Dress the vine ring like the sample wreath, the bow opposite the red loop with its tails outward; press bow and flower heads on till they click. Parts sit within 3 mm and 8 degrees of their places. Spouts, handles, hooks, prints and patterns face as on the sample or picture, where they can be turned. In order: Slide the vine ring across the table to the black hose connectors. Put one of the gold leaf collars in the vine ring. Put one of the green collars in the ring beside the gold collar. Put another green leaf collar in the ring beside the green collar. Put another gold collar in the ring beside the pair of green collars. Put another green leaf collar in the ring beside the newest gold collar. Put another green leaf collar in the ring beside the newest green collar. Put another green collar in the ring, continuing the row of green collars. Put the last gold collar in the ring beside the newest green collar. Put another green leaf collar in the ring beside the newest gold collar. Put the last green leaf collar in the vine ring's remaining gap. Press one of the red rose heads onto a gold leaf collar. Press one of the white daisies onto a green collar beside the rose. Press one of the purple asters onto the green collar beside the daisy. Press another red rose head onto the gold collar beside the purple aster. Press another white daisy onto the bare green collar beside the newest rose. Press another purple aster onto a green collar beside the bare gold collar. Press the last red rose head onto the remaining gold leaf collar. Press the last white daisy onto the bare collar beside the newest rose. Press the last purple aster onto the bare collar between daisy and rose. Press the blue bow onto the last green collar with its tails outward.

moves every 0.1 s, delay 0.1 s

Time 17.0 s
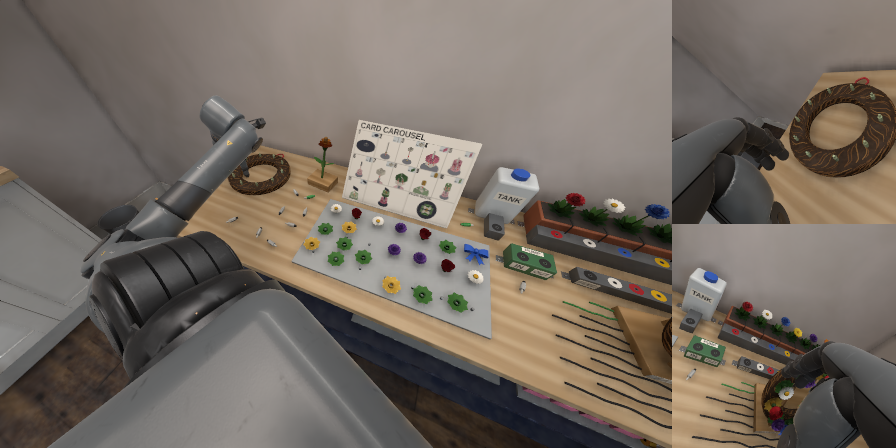C549 R638558258499600499570501571096t517487622i529606623m506607625r482607621e611557164 L421609407500600499560500420080t517502624i528404625m506405625r487460567e409585305 E545550

L503524543501506500500t500496500i500504500m500503500r500500499
L503529540501506500500t500499500i500501500m500501500r500501500
L503533536501506500500r500500501
L503536531502506500500r500500501
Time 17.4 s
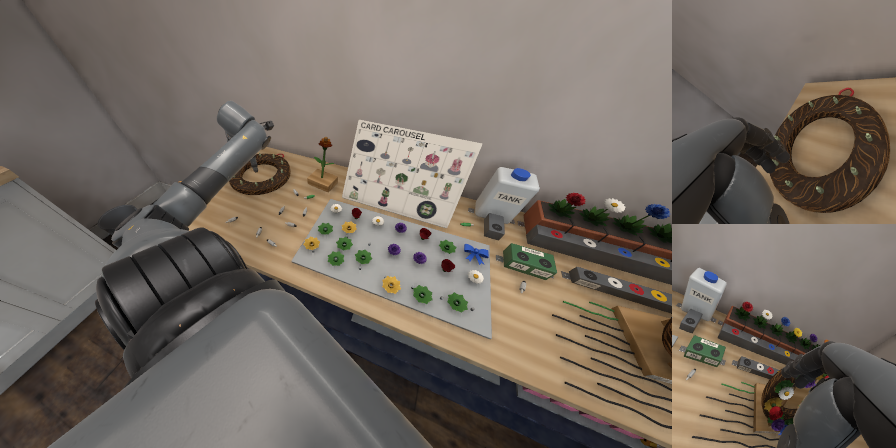C549 R638558258499600499570501571096t517487622i529606623m506607625r482607621e611557164 L422619423499600499554499416075t517499624i528408625m506407625r487460566e415584315 E545550

L503539525502505500500
L502537516501504500500
L501532509501503500500
L500523503501502500500
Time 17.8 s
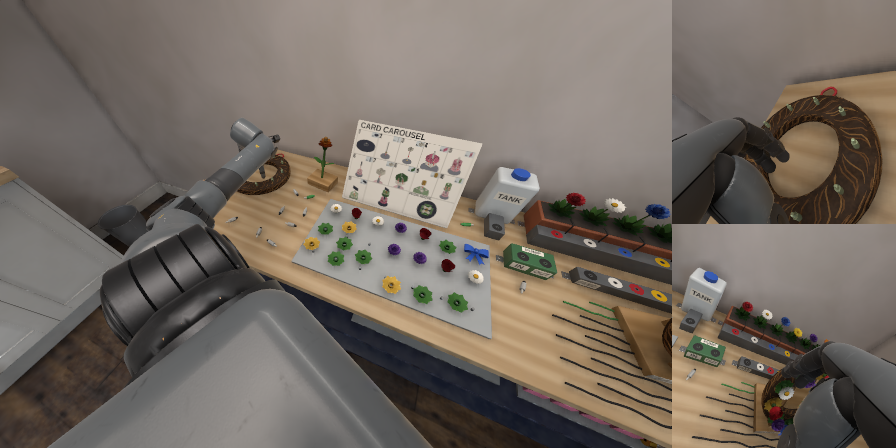C549 R638558258499600499570501571096t517487622i529606623m506607625r482607621e610557164 L423635433499600499547500412076t517500624i528407625m506407625r487460567e424586322 E545550

L501515501
L501507500
hold
hold
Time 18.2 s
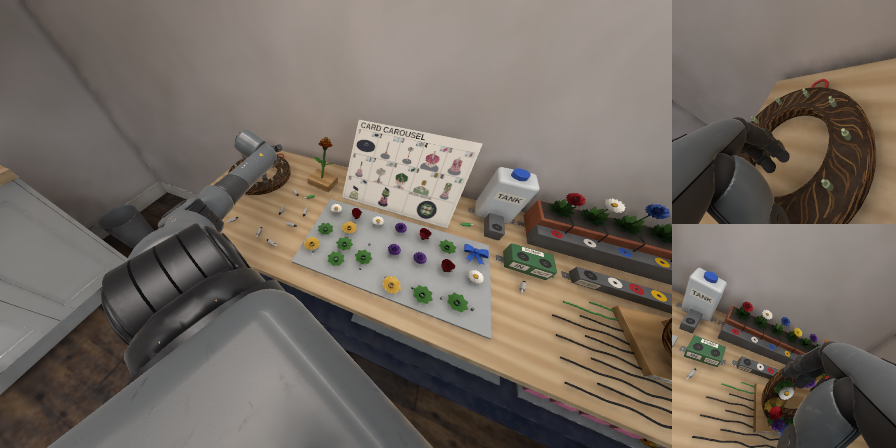C549 R638558258499600499570501571096t517487622i529606623m506607625r482607621e611557164 L423642435499600500546500411076t517500624i528407625m506407625r487460567e427588322 E545550

hold
L500507499
L500515499500501501500
L501523500
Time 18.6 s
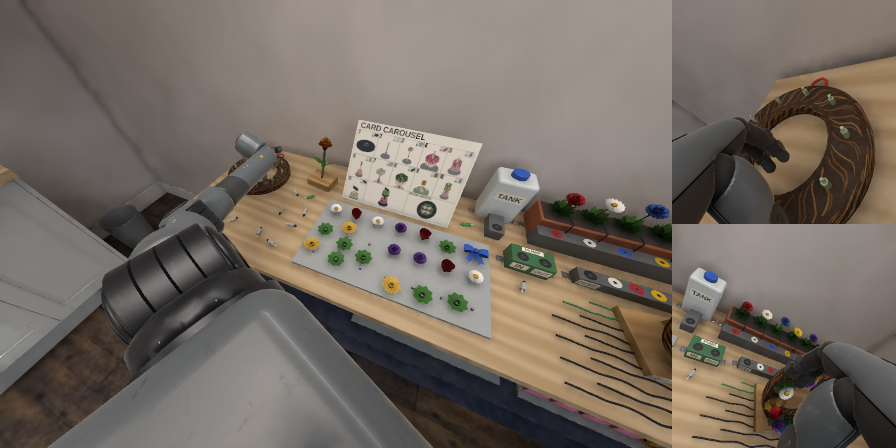C549 R638558258499600499570501571096t517487622i529606623m506607625r482607621e611557164 L423645434499600500545501411076t517500624i528407625m506407625r487460567e427589322 E545550

L501528500
L500525500
L500518500
L500509500
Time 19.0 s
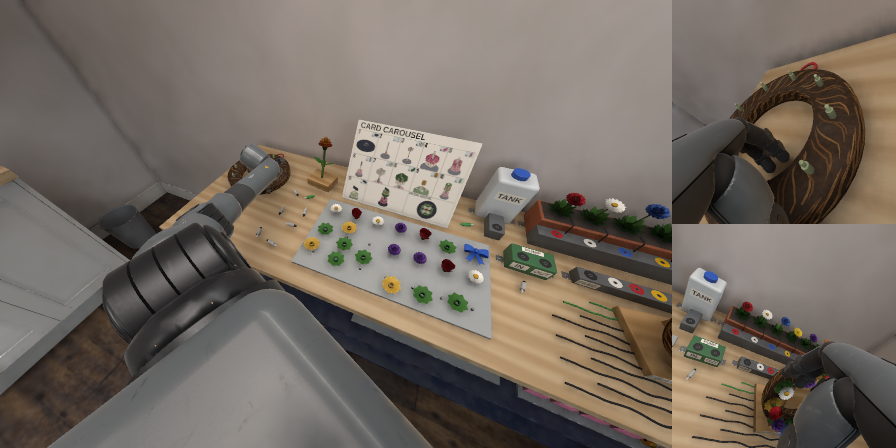C549 R638558258499600499570501571096t517487622i529606623m506607625r482607621e611557164 L423656434498600500545501411076t517500624i528407625m506407625r487460567e432592323 E545550

hold
L500501499
Lt500498500i500503500m500503500
Lt500492500i499508500m500508500
Lt500489500i499512500m500512500
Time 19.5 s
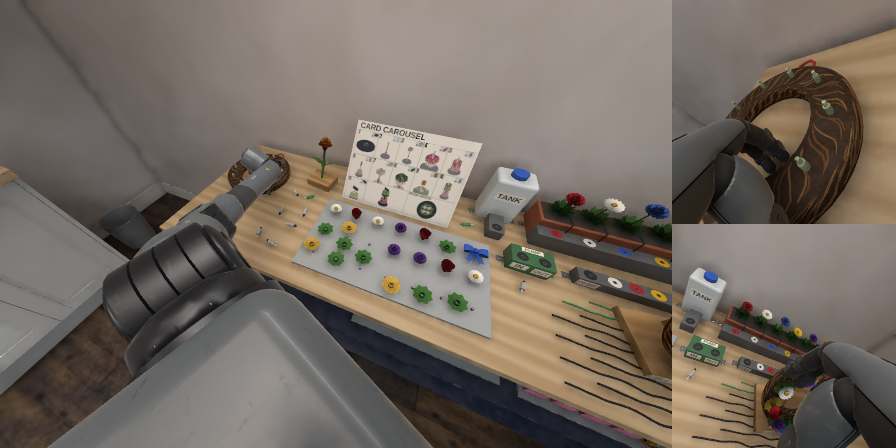C549 R638558258499600499570501571096t517487622i529606623m506607625r482607621e610557164 L423656434498600500545501410073t517499624i528409625m506409625r487460567e432592323 E545550

Lt500489500i499512500m500512500
Lt500490500i499510500m500510500
Lt500501500i500501500m500501500
Lt500493500i500504500m500504499r500500498
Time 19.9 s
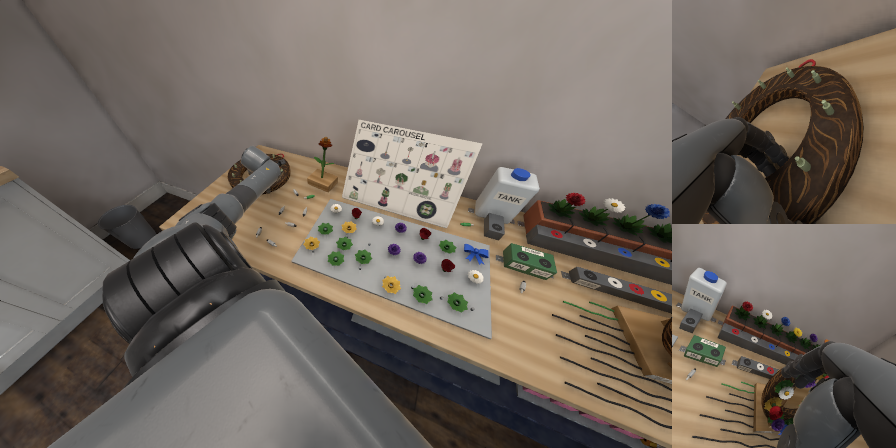C549 R638558258499600499570501571096t517487622i529606623m506607625r482607621e611557164 L423656434498600500545501411054t517490624i527419625m506419625r487460567e432592323 E545550

Lt501482498i499509499m500509498r500500497
Lt501475496i499513498m500512497
Lm500512497r500500497
Lt502474495i499516498m500516497r500500497
Lr500500497
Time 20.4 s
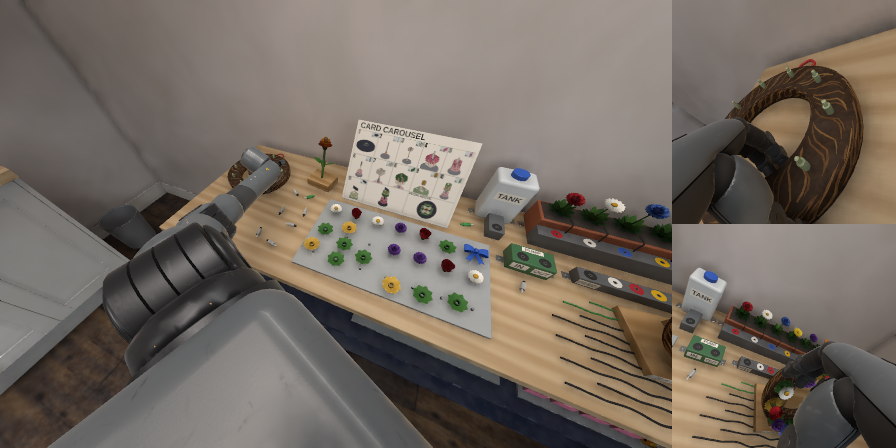C549 R638558258499600499570501571096t517487622i529606623m506607625r482607621e610557164 L423656434498600500545501411051t517487624i527420625m506419624r487460562e432592323 E545550

Lr500500497
Lr500500497
L500497498
L499492496500499500500i499515498m500515496r500499498e491496497
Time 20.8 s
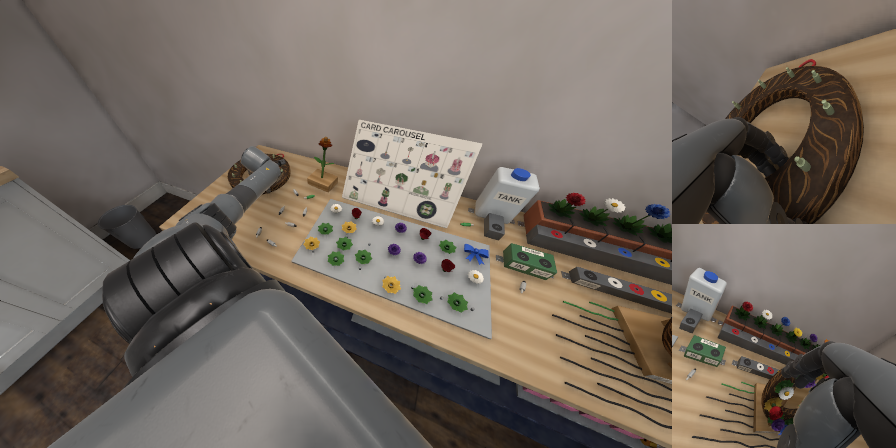C549 R638558258499600499570501571096t517487622i529606623m506607625r482607621e611557164 L423656434498600500545501411051t517487624i527420625m506420625r487460559e431592323 E545550

L498487491
L496483484500498500500
L494485473r500499499
L493487466501498500500
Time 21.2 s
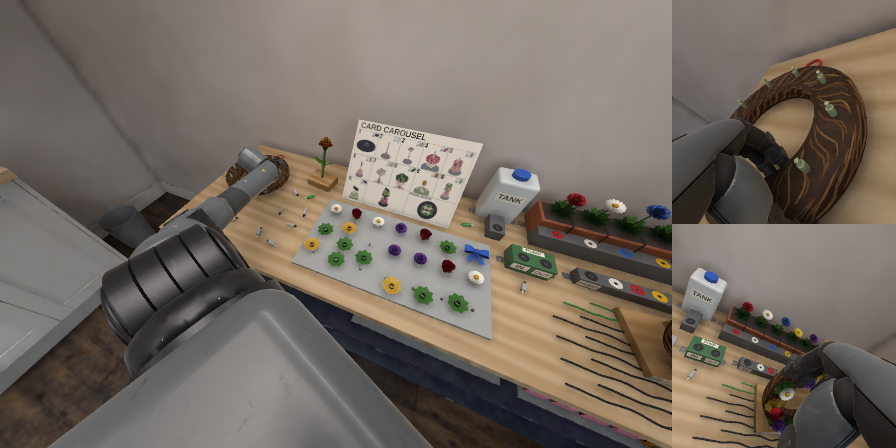C549 R638558258499600499570501571096t517487622i529606623m506607625r482607621e611557163 L422653427499600499547500411051t514487624i527420625m506419625r487458557e423592316 E545550

L492491461501497500500
L490494459t507474495m500517495r500499499
L490493457501497501500
L490493457501496501500t509475495
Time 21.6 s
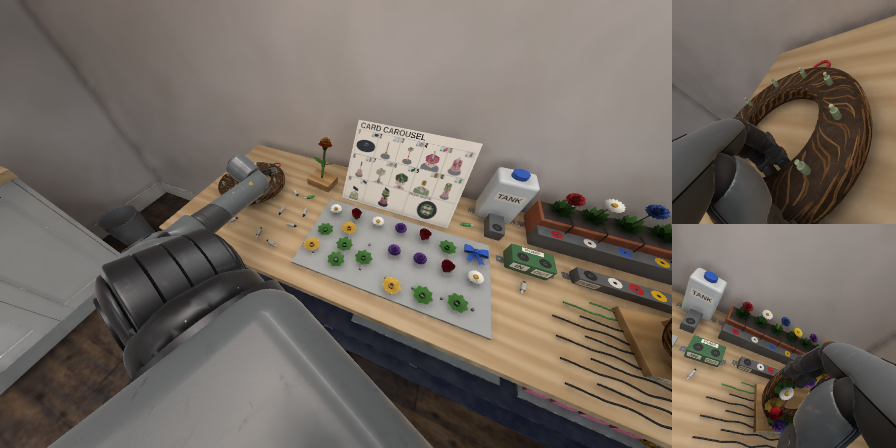C549 R638558258499600499570501571096t517487622i529606623m506607625r482607621e611557164 L418652412499600499548500412050t512487623i526421625m506418625r486457556e414593304 E545550

L490495457501496501500
L490496457500496501500e484498462
L490496457500496501500t510475496i499513498e486496462
L490497457501496500500e489496461
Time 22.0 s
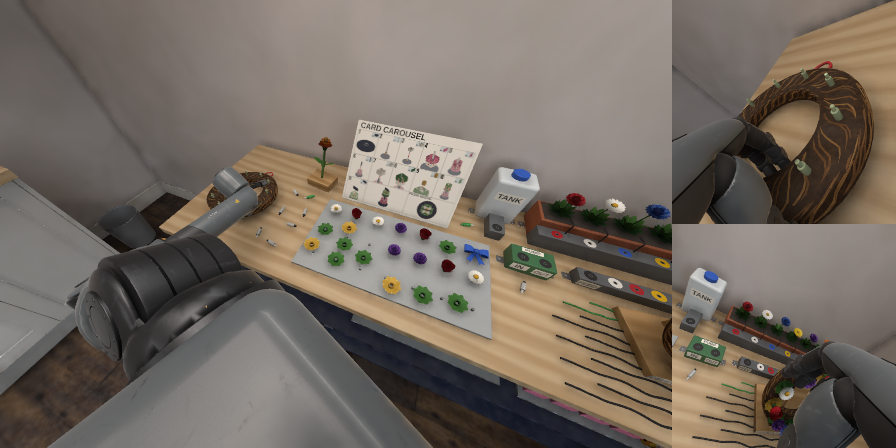C549 R638558258499600499570501571096t517487622i529606623m506607625r482607621e611557164 L414650392499600499552500414051t513487623i526421625m506418625r486457556e405592283 E545550

L491499459501496500500e492497462
L491500463501496501500t509476497i499512498m500516496e495498467
L494505471e499500474
L496510479500497501500e502503483
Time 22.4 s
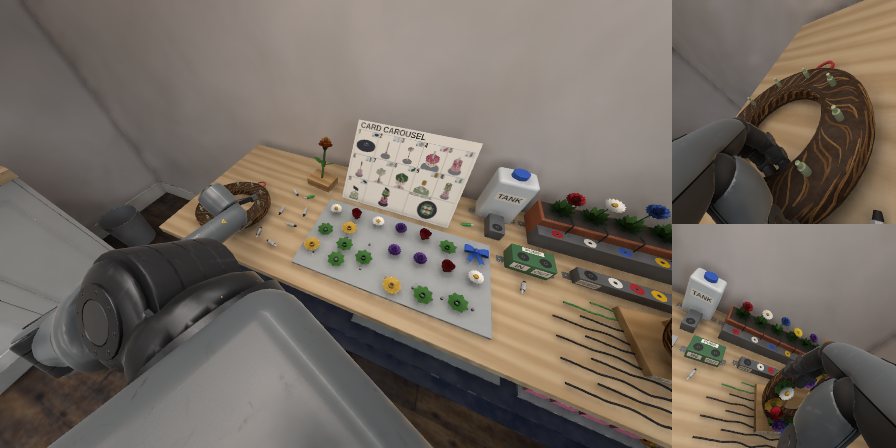C549 R638558258499600499570501571096t517487622i529606623m506607625r482607621e611557164 L411652377499600500554500416051t516488624i526422625m506419625r486457556e402591269 E545550

L498511488500497501500t508475496e504505491
L499511495500497500500t505481498i499509499m500512497e504505497
L500507498t502493500i500503500m500504500e502503500
Lt499500500i500499500m500499500
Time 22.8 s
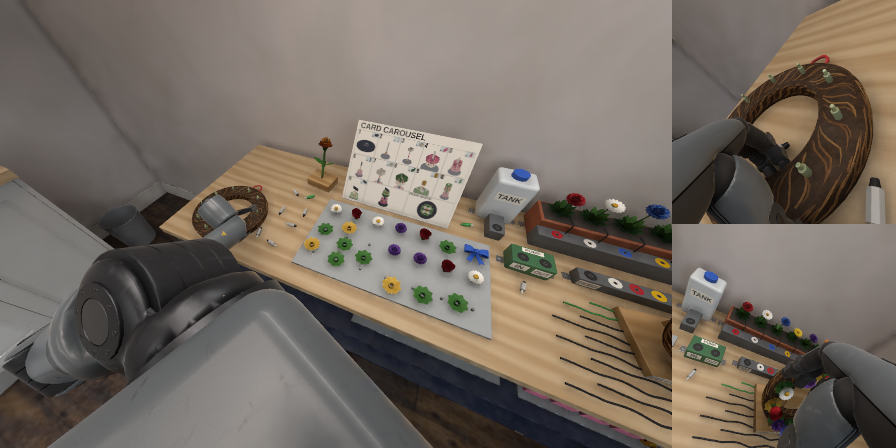C549 R638558258499600499570501571096t517487622i529606623m506607625r482607621e611557164 L410656374498600501555501417051t517489624i526422625m506420625r486457556e403592266 E545550

Lt500501500i500498500m500498500
Lt500501500i500498500m500498500
Lt500502500i500497500m500498500
Lt500505500i501494500m500495500r500501502
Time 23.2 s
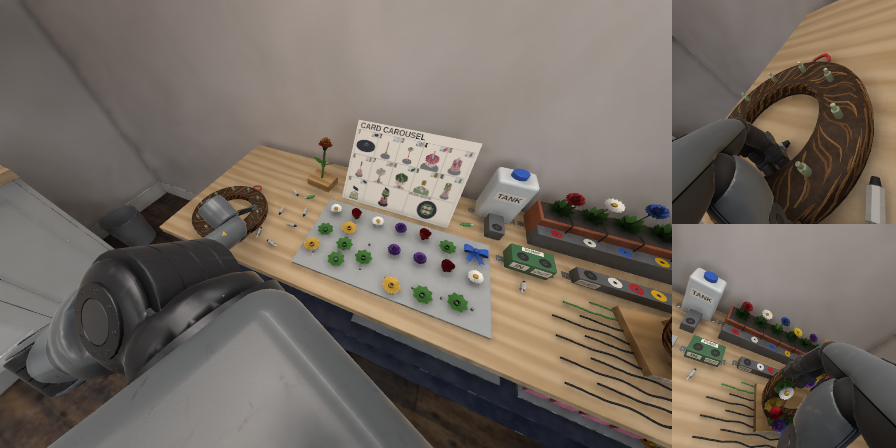C549 R638558258499600499570501571096t517487622i529606623m506607625r482607621e611557164 L410656374499600500556501417056t516490624i527420625m506416625r486457556e403592267 E545550

Lt501509500i501490500m500491500r500501505
Lt501506500m500494500r500501505
L500500500m500497499r500502508
Lr500500507
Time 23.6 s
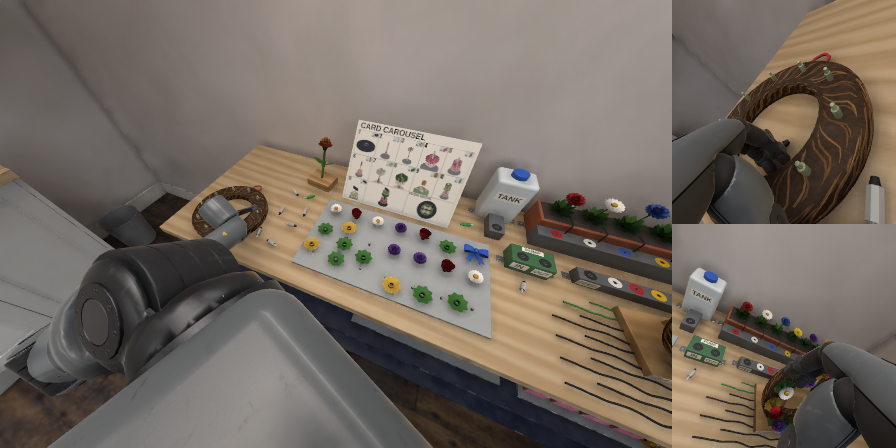C549 R638558258499600499570501571096t517487622i529606623m506607625r482607621e610557164 L410656374499600500556501417072t517498624i527410625m506409625r487458561e403592267 E545550

Lr500500506
Lr500500506
Lr500501505
hold
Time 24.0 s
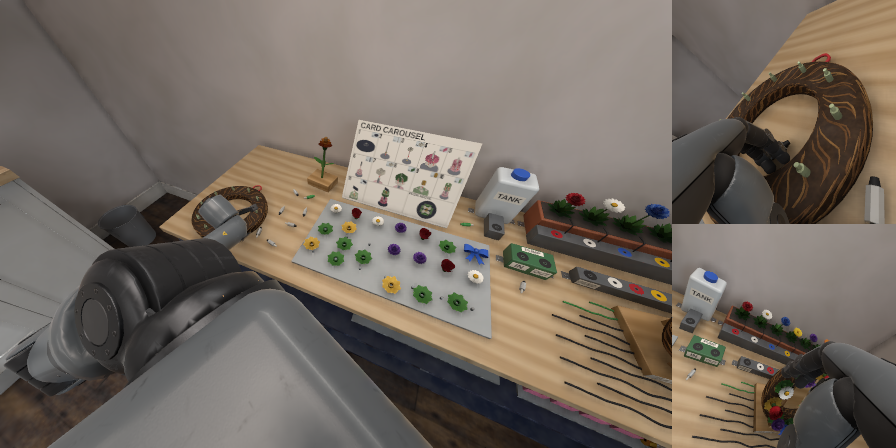C549 R638558258499600499570501571096t517487622i529606623m506607625r482607621e610557164 L410656374498600500556501417072t517498624i528409625m506409625r487460570e403592267 E545550

L499500500
L500495500r500500501
L501488500500502500500
L508479498500506500500r500500497
L516473496500511500500t500499500i500502500m500503500r500500496
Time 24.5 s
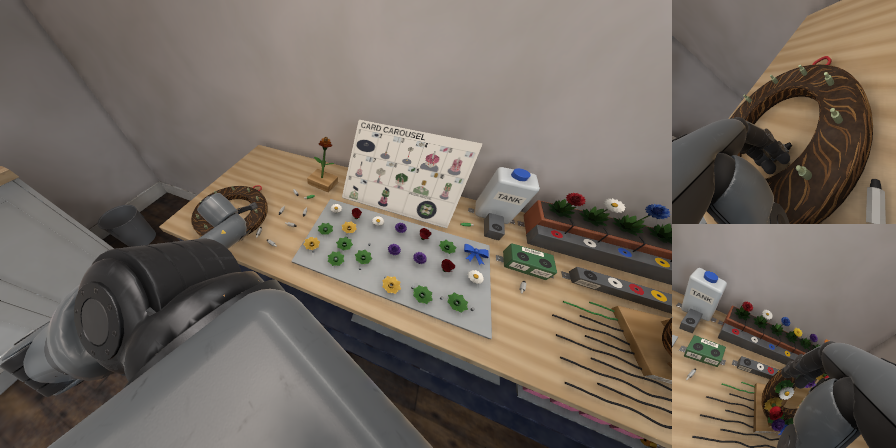C549 R638558258499600499570501571096t517487622i529606623m506607625r482607621e611557164 L411652374498600500555501416072t517498624i528409625m506409625r487460571e402590266 E545550

L526474494500515500500t500497500i500504500m500505500
L534480492500517500500m500504500e491484496
L538487491500518500500t500497500
L537492491500518499500t500499500m500501500e499497497
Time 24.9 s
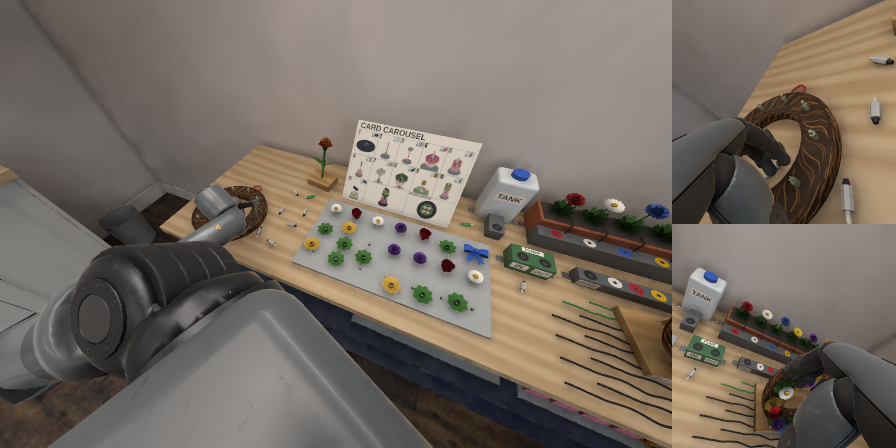C549 R638558258499600499570501571096t517487622i529606623m506607625r482607621e611557164 L421643372498600500538501407067t517496624i527413625m506413625r487460567e399585264 E545550

L536495492500519499500t500497500i500501500m500502500r500500498e503505496
L536497492500519500500t500501500i500499500m500501500r500499500
L535498492500518500500t500497500i500502500m500502500r500500499
L534499493500518500500t500499500i500500499m500499500r500500501
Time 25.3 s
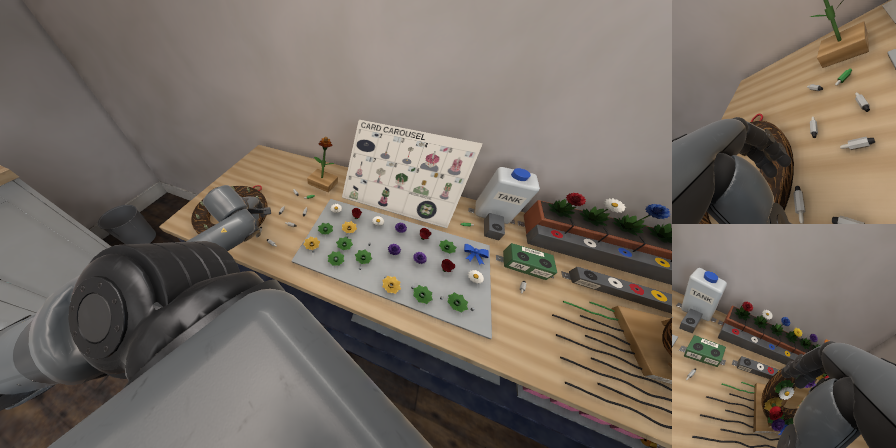C549 R638558258499600499570501571096t517487622i529606623m506607625r482607621e611557164 L437641368498600500510501401063t517494624i527413625m506414625r487460566e399584263 E545550

L534500493500519500500t500498500i500501500m500501500r500500499
L534500492500518499500t499500500i500499500m500499500r500500501
L535501491499518499500m500499500
L537502491499519500500
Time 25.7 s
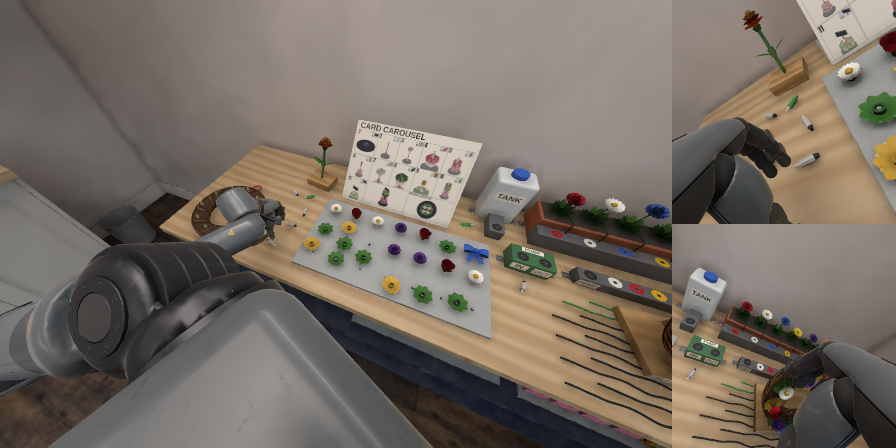C549 R638557258499600499570501571096t517487622i529606623m506607625r482607621e611557164 L454640364498600501480500402062t517493624i527414625m506414625r487460566e397581268 E545550

L538504492500519500500e498494521
L539506492500517499500e500497522
L536510492500515499500
L531513493500513500500
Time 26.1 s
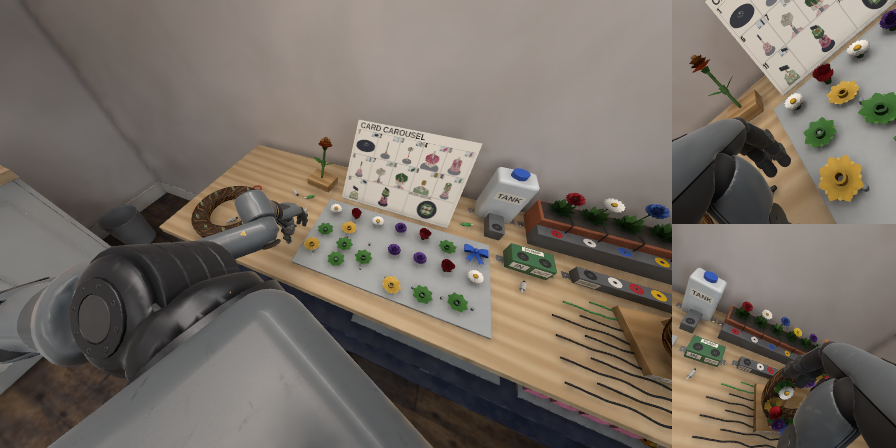C549 R638558258499600499570501571096t517487622i529606623m506607625r482607621e611557164 L470643361499600501454500411063t516493624i527414625m506414625r487460567e397580278 E545550

L520513495500509500500
L509512498500505500500
L503507499
L501502500500501499500
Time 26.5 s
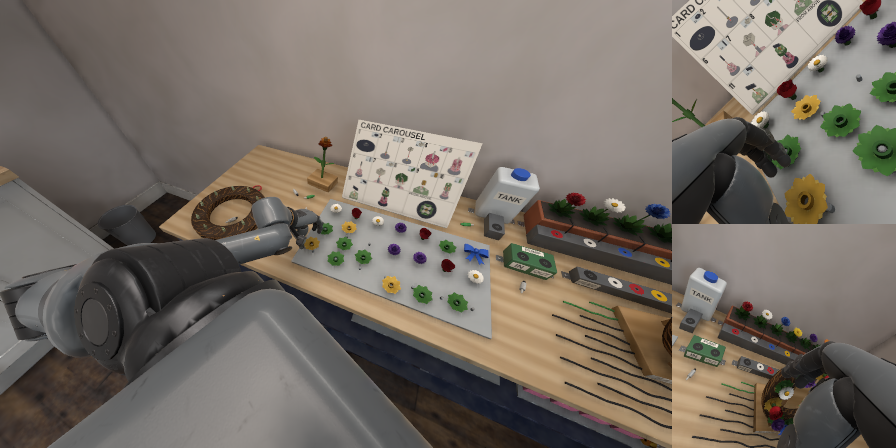C549 R638558258499600499570501571096t517487622i529606623m506607625r482607621e610557164 L478648359498600501444499417063t516493624i527414625m506414625r487460567e398582281 E545550

L500500500
hold
L500501500
L501506501
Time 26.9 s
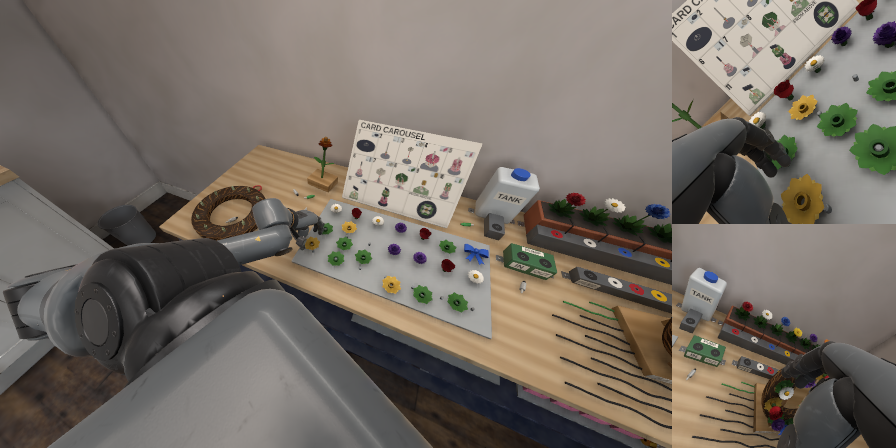C549 R638558258499600499570501571096t517487622i529606623m506607625r482607621e611557164 L478649359499600501443500418063t516493624i527414625m506414625r487460567e398582281 E545550

L501512501
L501515500
L500514500
L500508500
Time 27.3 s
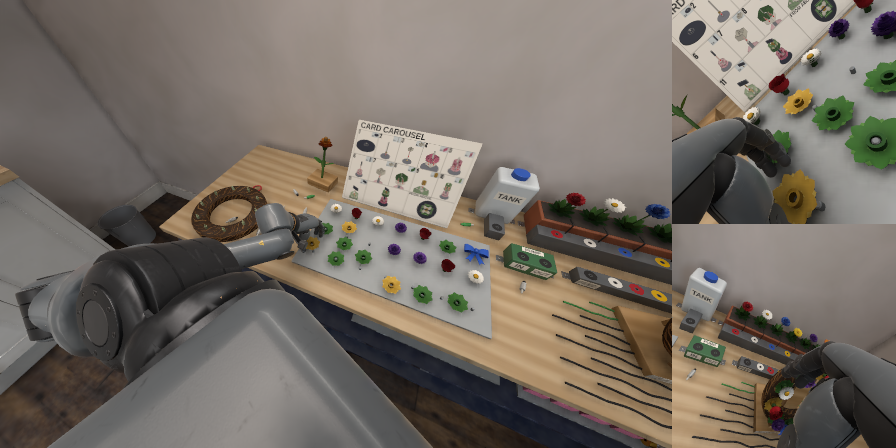C549 R638558258499600499570501571096t517487622i529606623m506607625r482607621e611557164 L478654359499600501443500418063t516493624i527414625m506414625r487460567e399584281 E545550

L500502500
hold
Lt500499500i500503500m500503500
Lt500493500i500505500m500505500
Lt500490500i500505500m500505500
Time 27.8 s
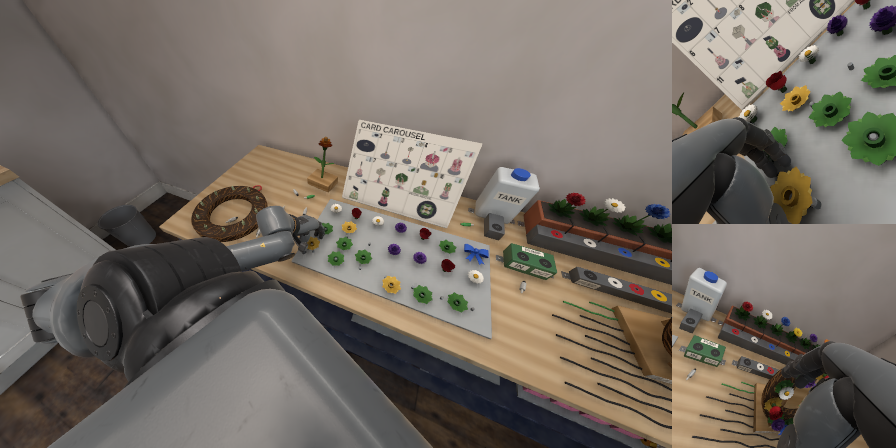C549 R638558258499600499570501571096t517487622i529606623m506607625r482607621e611557164 L478655359499600501443500418058t516491624i527416625m506416625r487460567e400586281 E545550

Lt500497500i500505500m500505500
Lt500497500i500505500m500505500
Lt501499500i500501500m500501500r500500499
Lt501496500r500500497
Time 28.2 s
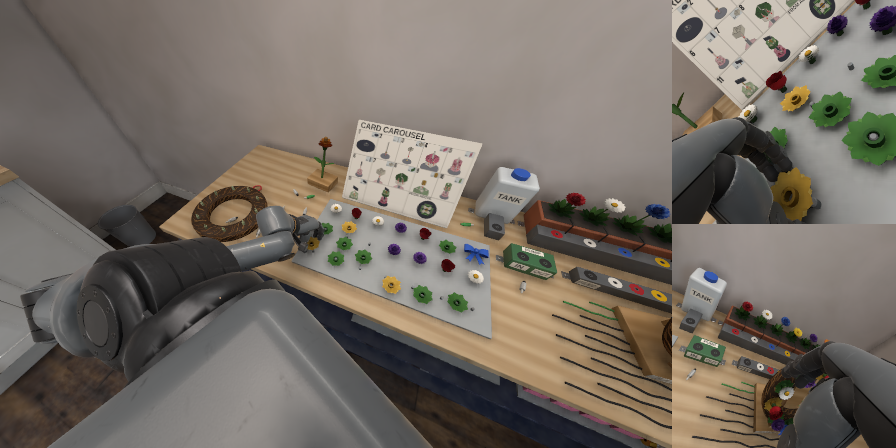C549 R638558258499600499570501571096t517487622i529606623m506607625r482607621e611557164 L478655359499600501443500418051t516488624i527420625m506420625r487460567e400586281 E545550

Lt501495499i500501500m500501500
Lr500500497
Lr500500497
Lt500496500r500499498
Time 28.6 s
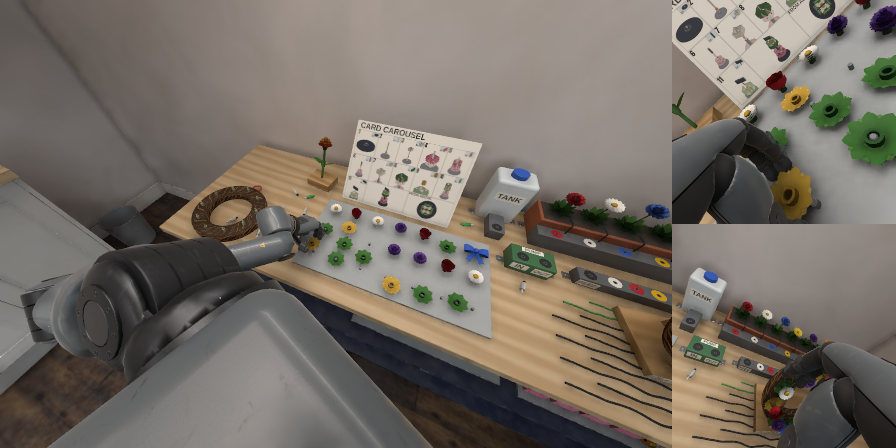C549 R638558258499600499570501571096t517487622i529606623m506607625r482607621e611557164 L478655359499600501443500418051t517486623i527419625m506419625r487460564e400586281 E545550

L500499500r500499498
L500494500
L499488500500499500500
L497479502500496501500
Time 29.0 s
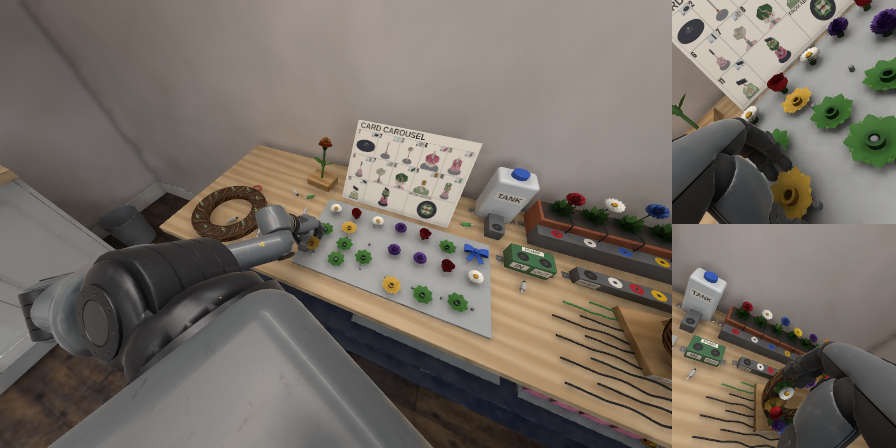C549 R638558258499600499570501571096t517487622i529606623m506607625r482607621e611557164 L478653359499600501443500418051t517486624i527419625m506419625r487459561e400585281 E545550

L494472505500492501500
L486468512500488500500
L477468519500486500500
L470474526500484500500
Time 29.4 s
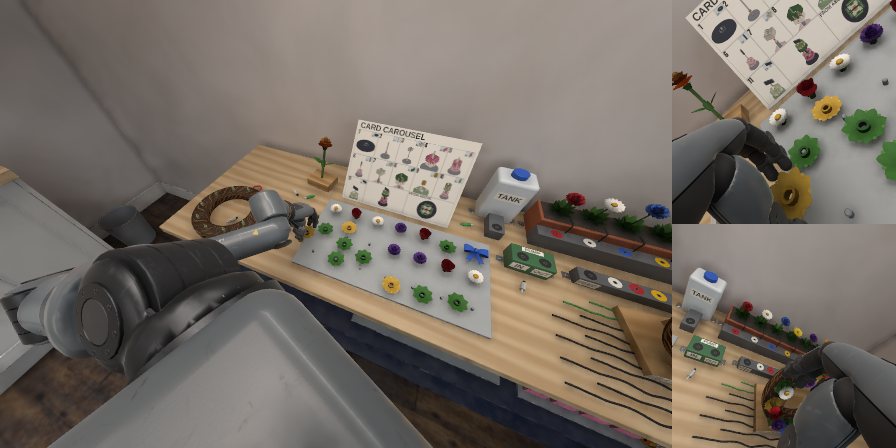C549 R638558258499600499570501571096t517487622i529606623m506607625r482607621e610557164 L474641363498600501455500411051t517486624i527419625m506419625r487459561e398583280 E545550

L466482530500483500500e499496503
L463489533500483500500
L462493534500483500500
L462497533500483500500
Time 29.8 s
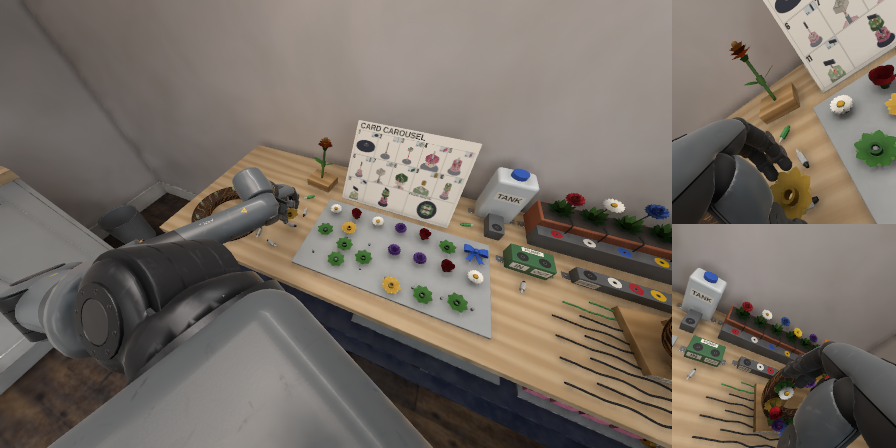C549 R638558258499600499570501571096t517487622i529606623m506607625r482607621e611557164 L458634376499600500479500402051t517486624i527419625m506419625r487459561e398581281 E545550

L462499533500484501500
L462500533500485501500
L462500534501485500500e504500516
L462500534501487500500e504499517
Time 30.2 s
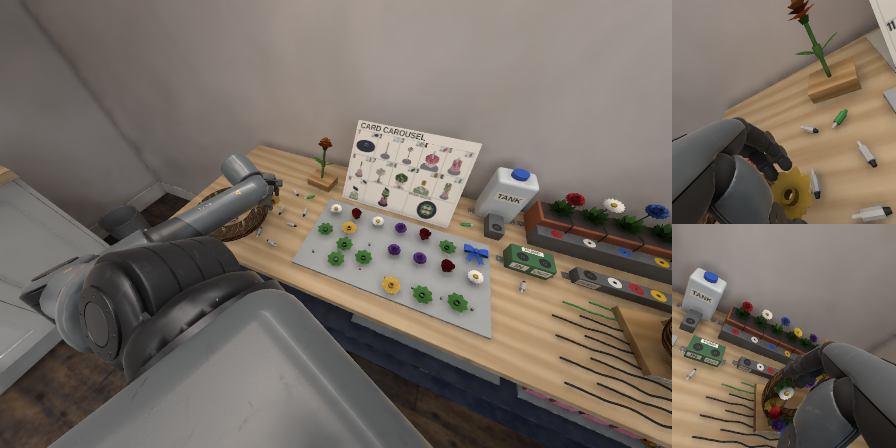C549 R638558258499600499570501571096t517487622i529606623m506607625r482607621e610557164 L440634393499600500506500400051t517486624i527419625m506419625r487459561e400583288 E545550

L462499534501489501500t499496500m500502499e506500519
L462500534500490501500e507499520
L462501533500491500500e507497522
L463501533501492500500
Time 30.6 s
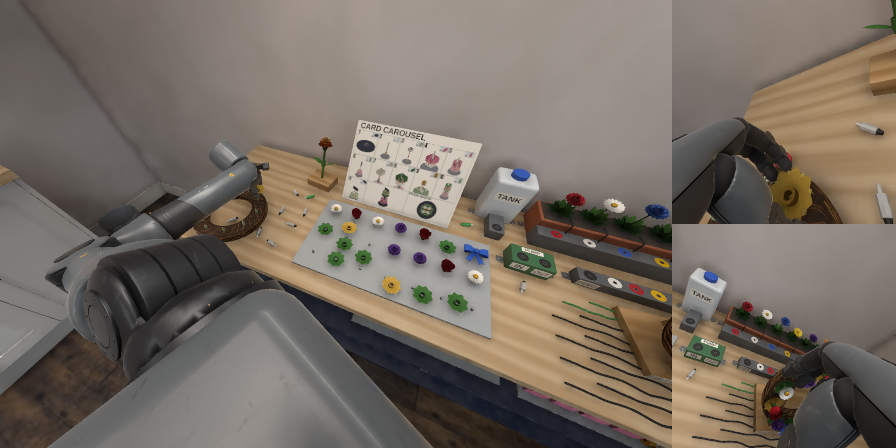C549 R638558258499600499570501571096t517487622i529606623m506607625r482607621e611557164 L425634405499600499520500402051t516486624i527419625m506419624r487459561e402583294 E545550

L464503532501494501500
L469505527501496501500
L475505522501497501500
L484507514
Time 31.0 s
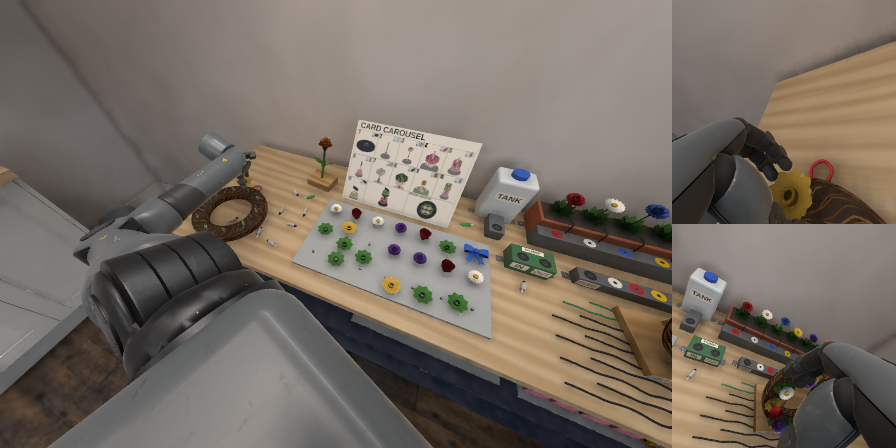C549 R638558258499600499570501571096t517487622i529606623m506607625r482607621e611557164 L409635419498600499529500404051t516486624i527419625m506419624r487459561e407582306 E545550

L491507509
L496505503501499500500
hold
L500500500500500500500
